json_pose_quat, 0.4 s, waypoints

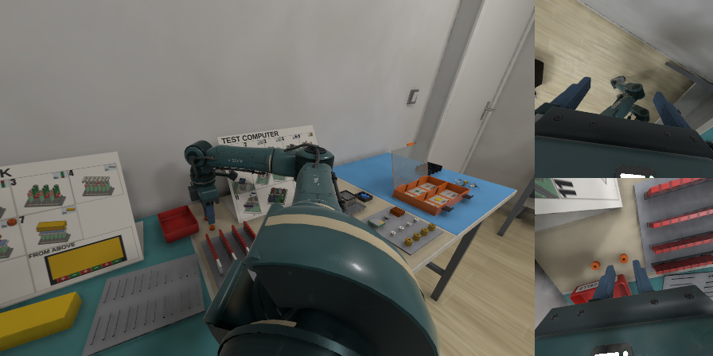R 368 -542 53, 0 0 -100, -71 71 0, 32. L 141 469 140, 0 0 -100, 87 -50 0, 110. Base. Head -74 26. Camera 54 -88 441, 24 -87 -44, -96 -27 0
{"right": {"position": [0.368, -0.542, 0.053], "rotation": [0.001, 0.382, -0.924, 0.001], "gripper": 0.032}, "left": {"position": [0.141, 0.469, 0.140], "rotation": [0.001, -0.866, -0.500, 0.001], "gripper": 0.110}, "base": [0.000, 0.000, 0.000], "head": [-1.300, 0.451]}

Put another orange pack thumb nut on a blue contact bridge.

{"right": {"position": [0.367, -0.542, 0.016], "rotation": [0.000, 0.382, -0.924, -0.003]}, "head": [-1.298, 0.451]}
